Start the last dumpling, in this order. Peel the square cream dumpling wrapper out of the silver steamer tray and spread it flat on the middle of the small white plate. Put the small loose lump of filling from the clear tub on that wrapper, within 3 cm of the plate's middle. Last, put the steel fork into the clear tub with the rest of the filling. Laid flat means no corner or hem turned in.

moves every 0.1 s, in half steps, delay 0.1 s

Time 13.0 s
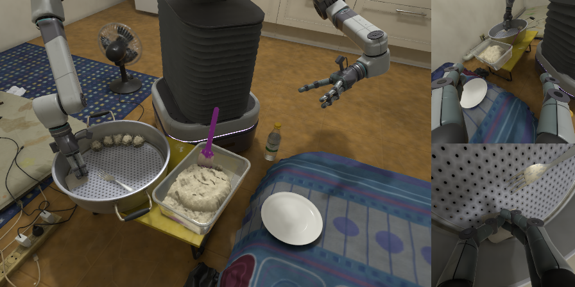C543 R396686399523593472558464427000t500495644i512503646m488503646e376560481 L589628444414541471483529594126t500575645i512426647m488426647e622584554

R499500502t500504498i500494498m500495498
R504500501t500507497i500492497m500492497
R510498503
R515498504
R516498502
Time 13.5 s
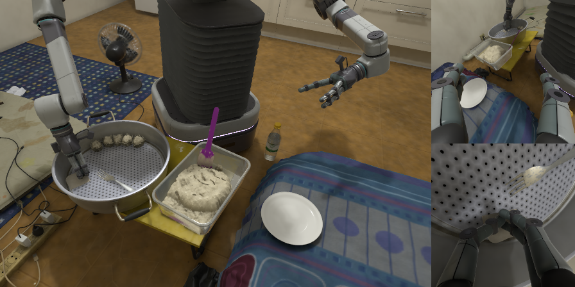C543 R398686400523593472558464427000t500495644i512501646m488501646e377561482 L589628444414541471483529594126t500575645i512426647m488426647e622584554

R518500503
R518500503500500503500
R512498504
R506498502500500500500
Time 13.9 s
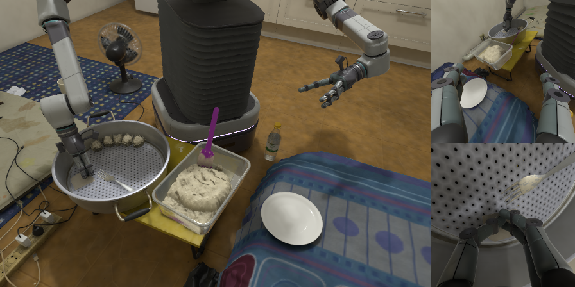C543 R402686400522594472559465427000t500496644i512501646m488501646e378563484 L589628444414541471483529594126t500575645i512426647m488426647e622584554

hold
hold
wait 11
R501498496498502499500
R504500485498508499500
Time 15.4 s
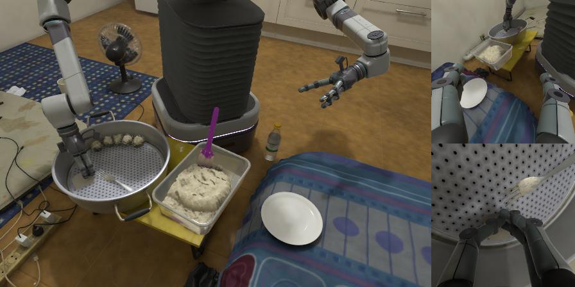C543 R402686400522593472558464427000t500496644i512501646m488501646e378563484 L589628444414541471483529594126t500575645i512426647m488426647e622584554

R510500477498514499500
R515498474498516499500
R516498475498518499500
R520500477500520500500
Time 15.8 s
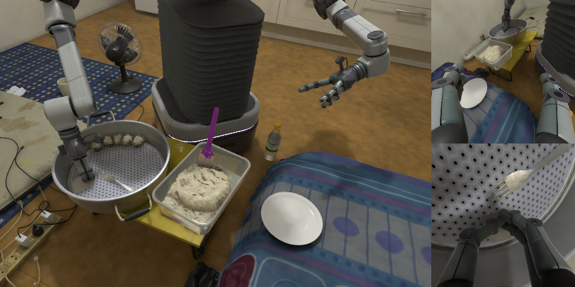C543 R404686394519593469549463421000t500496644i512501646m488501646e382569486 L589628444414541471483529594126t500575645i512426647m488426647e622584554

R519500482500516500500
hold
R504500498
hold
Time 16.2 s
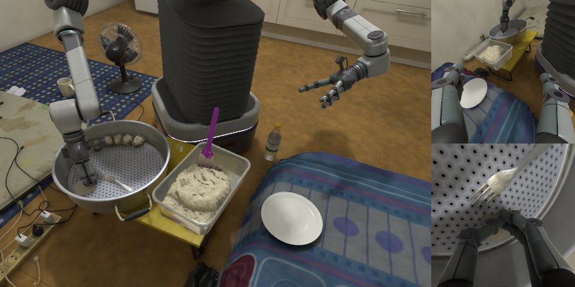C543 R406686391517593467543463418000t500496644i512501646m488501646e386573487 L589628444414541471483529594126t500575645i512426647m488426647e622584554

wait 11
R499498502500502500500
R492498501500506500500
R483500502500512500500
R480500507500516500500
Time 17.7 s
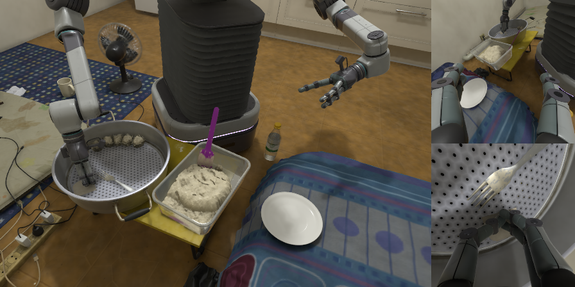C543 R405686391515593467539463416000t500496644i512501646m488501646e386574488 L589628444414541471483529594126t500575645i512426647m488426647e622584554

R480498510500518500500
R480498513500520500500
R482500514500518500500
R484500515500518500500
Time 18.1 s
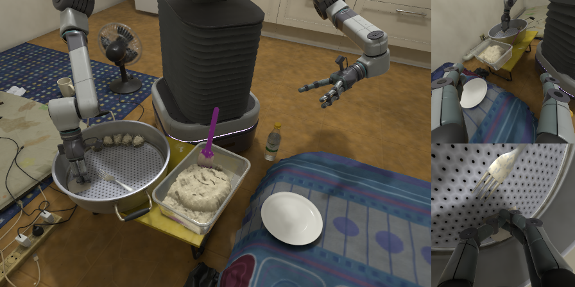C543 R400686394511593465527463411000t500496644i512501646m488501646e389576493 L589628444414541471483529594126t500575645i512426647m488426647e622584554

R484500515499518502500
hold
R498498503
hold
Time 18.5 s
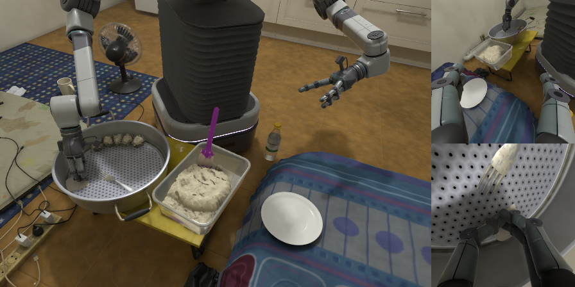C543 R398686396508593464520463409000t500496644i512501646m488501646e392578497 L589628444414541471483529594126t500575645i512426647m488426647e622584554

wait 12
R497500500
R494500498500496500500
R492498497501494498500
R492498497501492498500
R492500497500492500500
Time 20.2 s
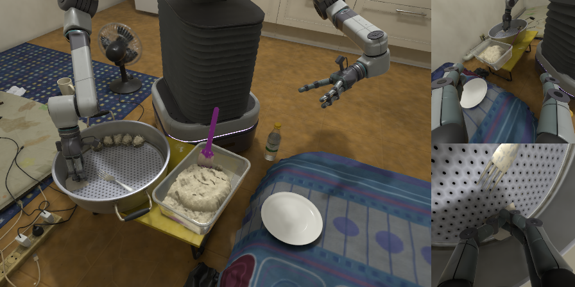C543 R397686395509593465522463410000t500496644i512501646m488501646e390576495 L589628444414541471483529594126t500575645i512426647m488426647e622584554

R492500497502492501500
R493498500502494501500
hold
hold
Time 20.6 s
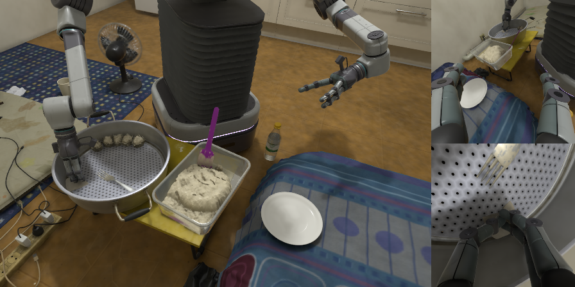C543 R396686395510593466527464411000t500496644i512501646m488501646e387574492 L589628444414541471483529594126t500575645i512426647m488426647e622584554

hold
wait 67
R503500502502498497500
R507500508508498493500
R504500511506506495500
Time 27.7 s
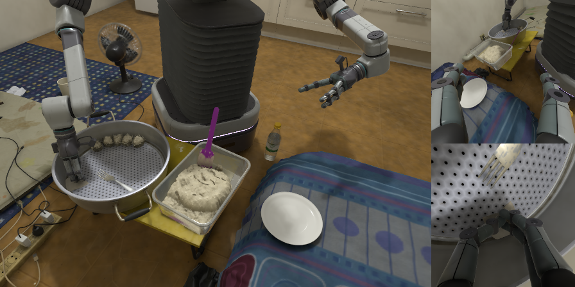C543 R396686395513594468527466410000t500496644i512501646m488501646e386573491 L589628444414541471483529594126t500575645i512426647m488426647e622584554

R500500513505514496500
R498502516503518500500
R495502516500520500500
R494502518501520498500
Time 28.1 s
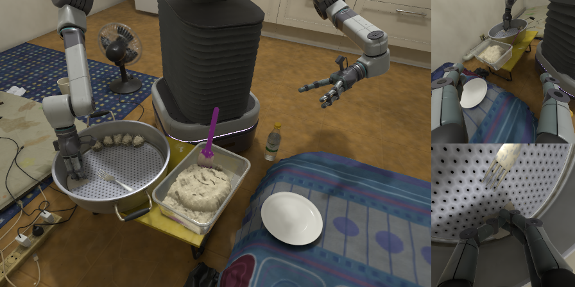C543 R396686398510594468515467407000t500496644i512501646m488501646e389575495 L589628444414541471483529594126t500575645i512426647m488426647e622584554

R494502515501518498500
R494502515500516500500
R492502517500516500500
R493502512500512500500
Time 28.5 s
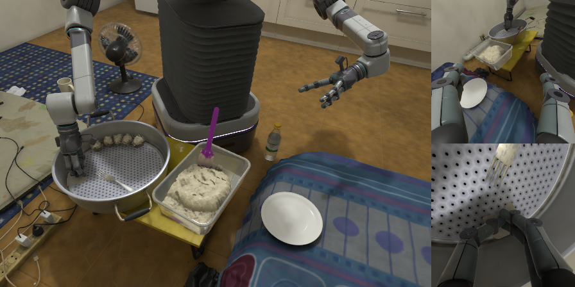C543 R395686401507594467505467406000t500496644i512501646m488501646e391576499 L589628444414541471483529594126t500575645i512426647m488426647e622584554

hold
hold
R499492502
R500486503500498500500
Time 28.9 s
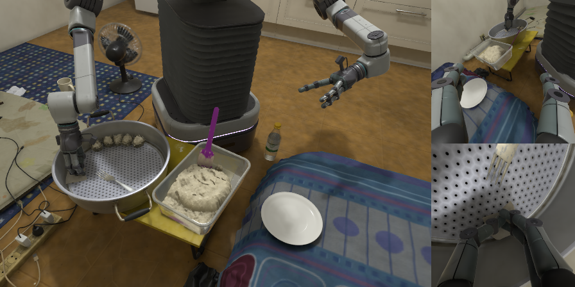C543 R394685402506594467501467405000t500496644i512501646m488501646e393577501 L589628444414541471483529594126t500575645i512426647m488426647e622585554

R506488499500484500500
R507492500502470501500
R507494500502464501500
R507494500500464500500t500503499i500498498m500498498
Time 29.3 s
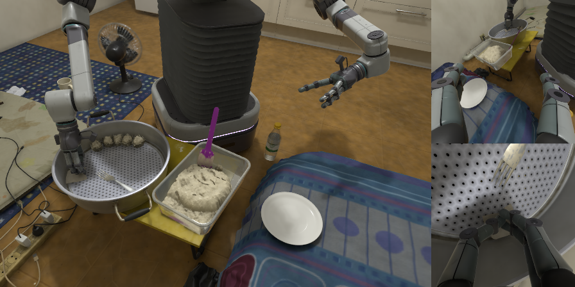C543 R396684402511595470520468407000t500496644i512501646m488501646e386571497 L589628444414541471483529594126t500575645i512426647m488426647e622584554

R504496501500480500500
R502498501500492500500i500497498m500497498
Rt500501500i500499500m500499500
Rt500499500
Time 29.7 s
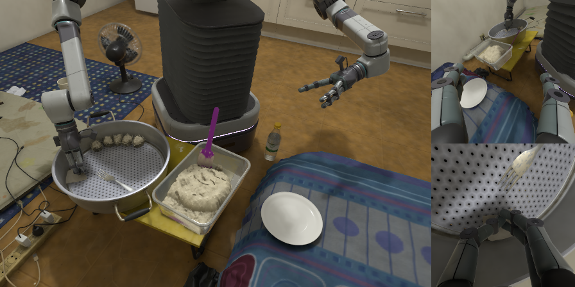C543 R396684402514595471528468410000t500495644i512503647m488503646e384568494 L589628444414541471483529594126t500575645i512426647m488426647e622584554

hold
Ri500499499m500499499
Rt500501500
Ri500499499
R493496500499510502500
R486498499499520502500
R486502499499520502500
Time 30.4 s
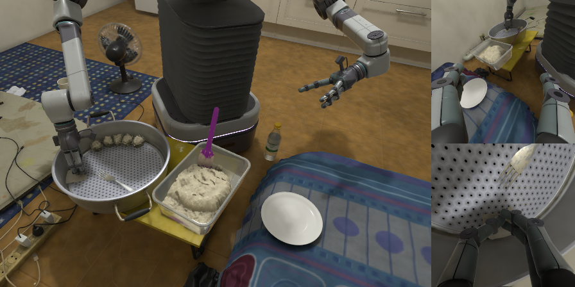C543 R395684401512595470524468408000t500495644i512503646m488503646e384569495 L589628444414541471483529594126t500575645i512426647m488426647e622584554

R493506500499512502500
R497504500
R500500500
hold
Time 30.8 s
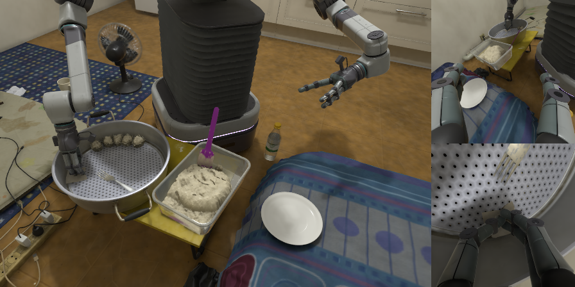C543 R393685401509595469517468407000t500495644i512503646m488503646e388572497 L589628444414541471483529594126t500575645i512426647m488426647e622584554

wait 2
R499500502
R499502502
Rt500500499
Rt500502499i500495499m500496499
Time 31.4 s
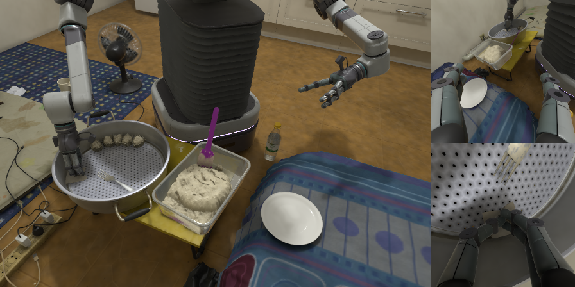C543 R393686401509595469517468407000t500495644i512503646m488503646e388573497 L589628444414541471483529594126t500575645i512426647m488426647e622584554

R499500504500504500500t500506497i500492497m500492497
R497500510500510500500t500507497i500492497m500492497
R494500515500514500500
R492500517500516500500
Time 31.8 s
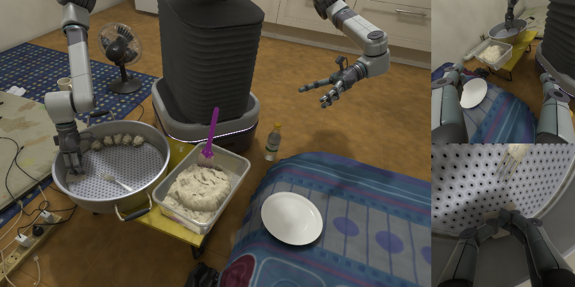C543 R393686403507595468512468406000t500496643i512501646m488501646e390574500 L589628444414541471483529594126t500575645i512426647m488426647e622584554

R494500515500516500500
R494502515500514500500
R494502515500514500500
R492500517500514500500
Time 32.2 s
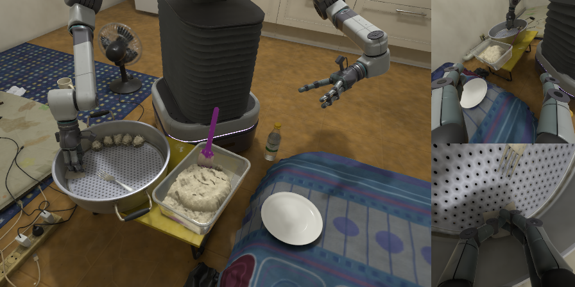C543 R391686405504594467502467406000t500496643i512501646m488501646e393576503 L589628444414541471483529594126t500575645i512426647m488426647e622584554

R492500517500514500500
R494502515500514500500
R494502511500510500500
hold
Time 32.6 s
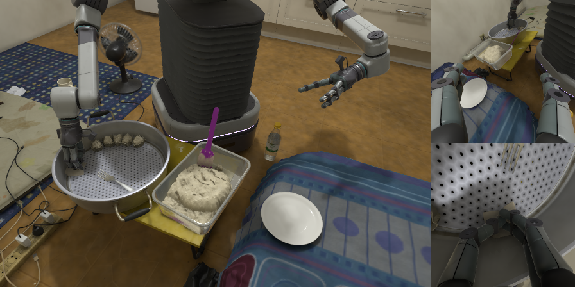C543 R390686409500594467492467406000t500496643i512501646m488501646e397578508 L589628444414541471483529594126t500575645i512426647m488426647e622585554

hold
hold
R495500504
R492500504502502501500
R489500504503502502500
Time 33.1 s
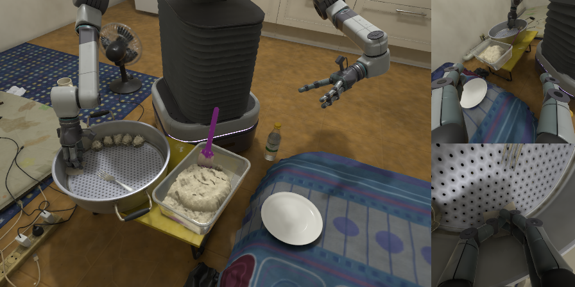C543 R389686409500594467492467406000t500496643i512501646m488501646e397577508 L589628444414541471483529594126t500575645i512426647m488426647e622585554

R489500504
R489500504502500501500
R488500503503502502500
R490500503
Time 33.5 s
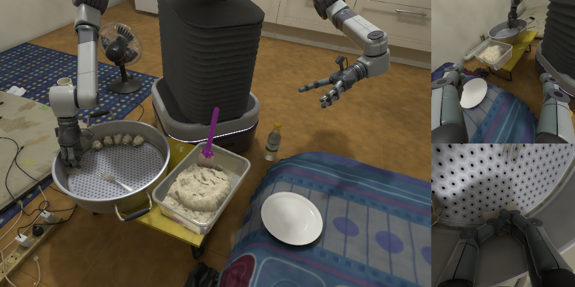C543 R387686410498595469491469405000t500496643i512501646m488501646e396577508 L589628444414541471483529594126t500575645i512426647m488426647e622584554

hold
hold
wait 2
R510500503498492499500
R528500503497482498500
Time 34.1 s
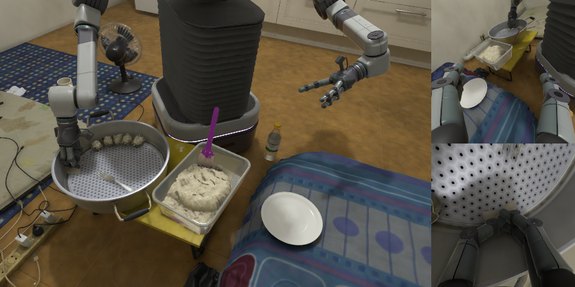C543 R387686410498595469491469405000t500496643i512501646m488501646e396577508 L589628444414541471483529594126t500575645i512426647m488426647e622585554

R535500503497476498500
R529500504497470498500
R524500505498466499500
R519500504498466499500
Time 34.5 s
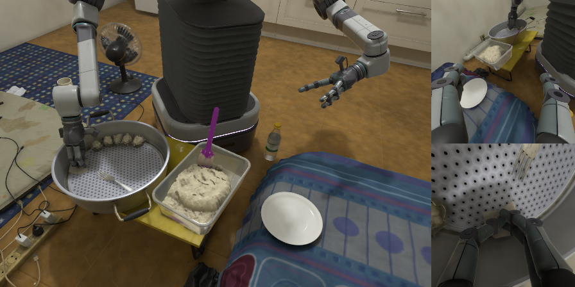C543 R393686410504594467507467406000t500496643i512501646m488501646e393574507 L589628444414541471483529594126t500575645i512426647m488426647e622584554

R519500504498466499500
R518502506498466499500
R516502509500466497500
R514500511500466497500
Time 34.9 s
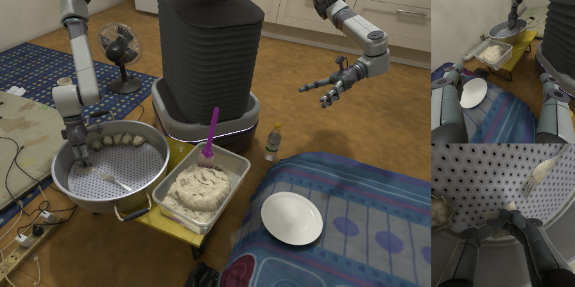C543 R398686411514594469533466412000t500497643i512501646m488501646e383565499 L589628444414541471483529594126t500575645i512426647m488426647e622584554

R513500510500466500500
R512500511500466500500
R510500513501466498500
R513500512501466498500
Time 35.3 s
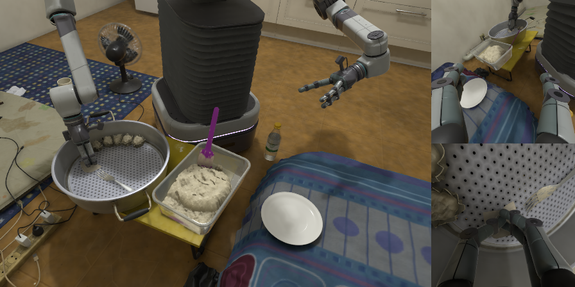C543 R400686414521594473554466423000t500497643i512501646m488501646e376557490 L589628444414541471483529594126t500575645i512426647m488426647e622585554

R508500509500476500500
hold
hold
hold
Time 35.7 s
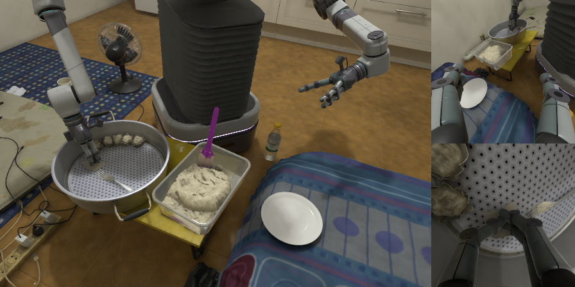C543 R402686415525594476564466431000t500497643i512501646m488501646e374553485 L589628444414541471483529594126t500575645i512426647m488426647e622585554

R502488501500502500500t500504498i500495497m500495497
R502478501503508500500t500496500i500504499m500504499
R502478501506520499500t500484502i500513500m500517501
R500482500507532500500t500478502i500524501m500523501
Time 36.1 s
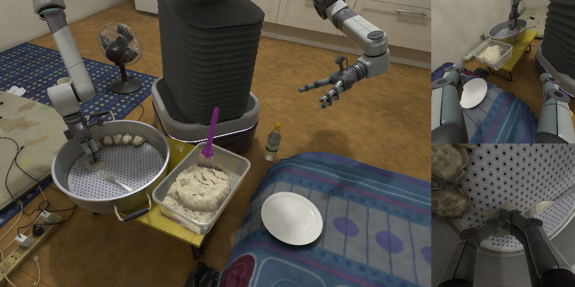C543 R402684415524594476562466429000t500496643i512502646m488502646e374553487 L589628444414541471483529594126t500575645i512426647m488426647e622585554

R500484500507536500500t500481502m500520501
R501486498507536500500
R501488498510536500500i500506500
R498488499510538500500
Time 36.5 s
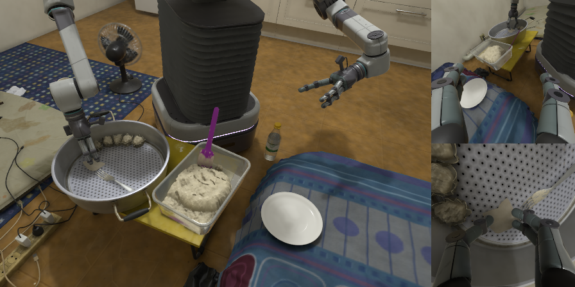C543 R402681415518595476542471414033t500474646i512524647m488524647e378558496 L589628444414541471483529594126t500575645i512426647m488426647e622584554

R497488498509536502500
R497492498507536500500
R494494495507536500500
R493494492509536502500
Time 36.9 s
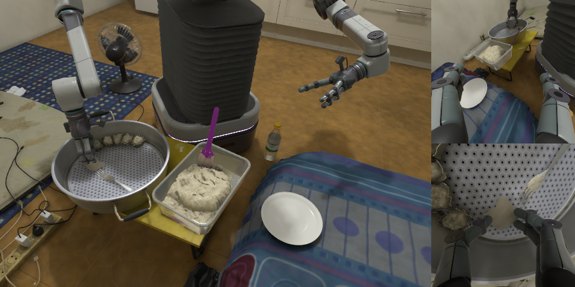C543 R401679414511597479513478403036t500473646i512526647m488526647e385565503 L589628444414541471483529594126t500575645i512426647m488426647e622584554

R493494492509536502500
R493496492509536502500
R493496492507536500500
R492498494507536500500
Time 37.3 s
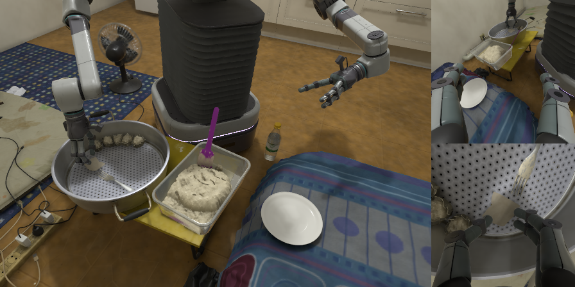C543 R399679413505599484486485402036t500473646i512526647m488526647e389571504 L589628444414541471483529594126t500575645i512426647m488426647e622584554

R492500494510536500500
R494500495510536500500
R496502495509536502500
R500506497509536502500
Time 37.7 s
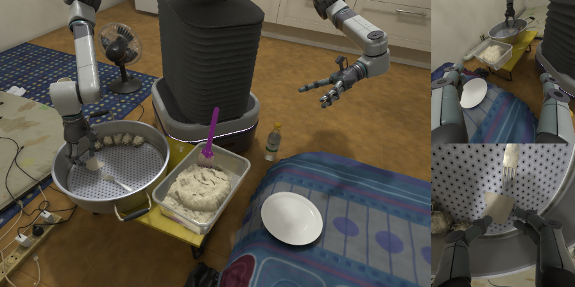C543 R398679411502599490459491409036t500473646i512526647m488526647e394577503 L589628444414541471483529594126t500575645i512426647m488426647e622584554

R498508499507536500500
R500508500507536500500
R500510500507530500500
R500514500506524502500
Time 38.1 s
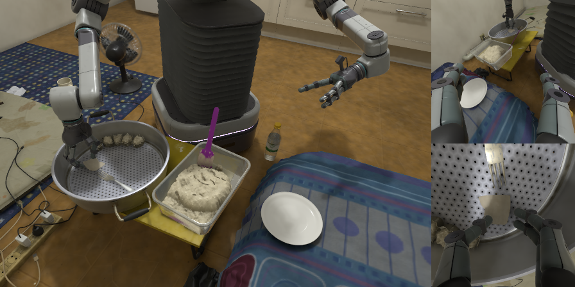C543 R398681411499600495438496421036t500473646i512526647m488526647e398582501 L589628444414541471483529594126t500575645i512426647m488426647e622584554

R500516500504514501500
R500514500
R500506500
hold
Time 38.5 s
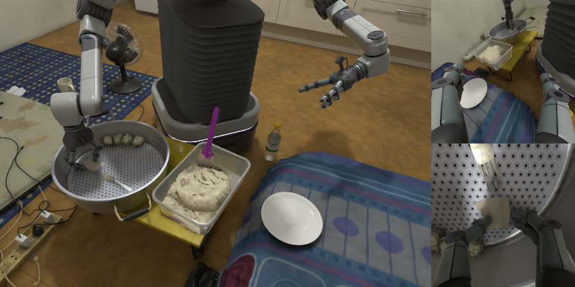C543 R398685411499600499430498429036t500473646i512526647m488526647e401585499 L589628444414541471483529594126t500575645i512426647m488426647e622584554

hold
Rt500505500i500495500m500495500
hold
Rt500505500i500495500m500495500
Rt500505500i500495500m500495500
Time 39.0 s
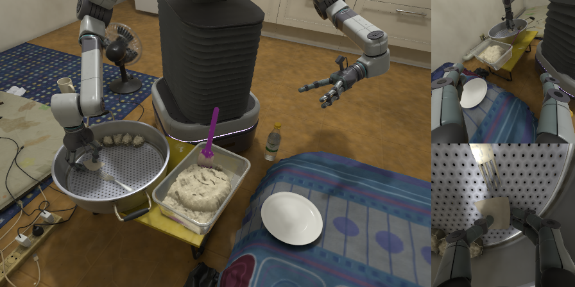C543 R398685411499600498430498429028t500477646i512522647m488522647e401585499 L589628444414541471483529594126t500575645i512426647m488426647e622584554

Rt500505500i500495500m500495500
Rt500505500i500495500m500495500
Rt500505500i500495500m500495500
Rt500505500i500495500m500495500
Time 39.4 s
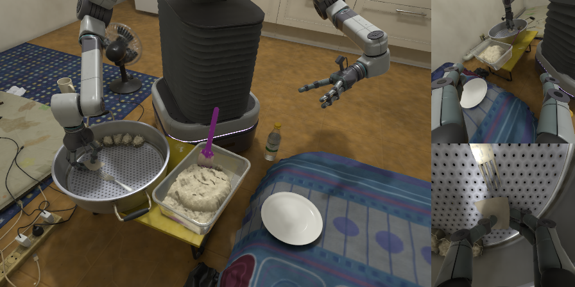C543 R398685411499600498430498429016t500483646i512517647m488516647e401585499 L589628444414541471483529594126t500575645i512426647m488426647e622584554

Rt500505500i500495500m500495500
Rt500505500i500495500m500495500
Rt500505500i500495500m500495500
Rt500505500i500495500m500495500
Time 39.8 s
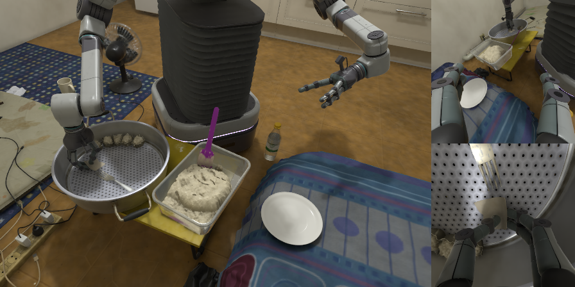C543 R398685411499600498430498429005t500489646i512511647m488511647e401585499 L589628444414541471483529594126t500575645i512426647m488426647e622584554

Rt500505500i500495500m500495500
Rt500505500i500495500m500494500
Rt500505500i500494500m500494500
Rt500505499i500494499m500494499
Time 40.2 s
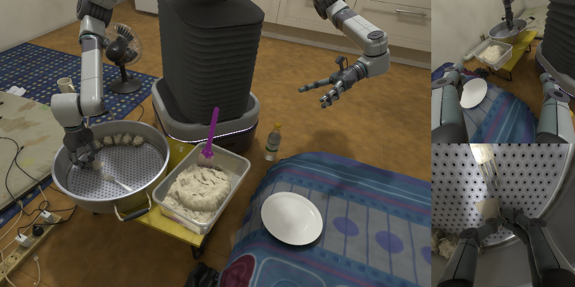C543 R398685411499600498430498429000t500494646i512507647m488506648e401585499 L589628444414541471483529594126t500575645i512426647m488426647e622584554

Rt500505498i500495498m500495498
Rt500507497i500494497m500494497
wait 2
R500480500
R500458500
